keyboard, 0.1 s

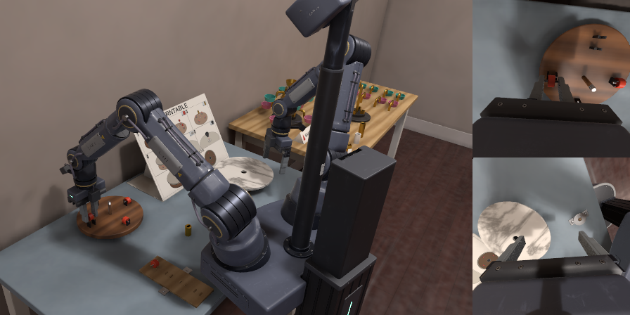R 198 820 1389, -6 100 -4, 45 -1 -90, 110. L -412 899 1116, 0 100 0, 57 0 82, 27. Base. Camera 963, 4 50 86, 100 -7 0

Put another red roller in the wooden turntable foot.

L> d1 f2 x27
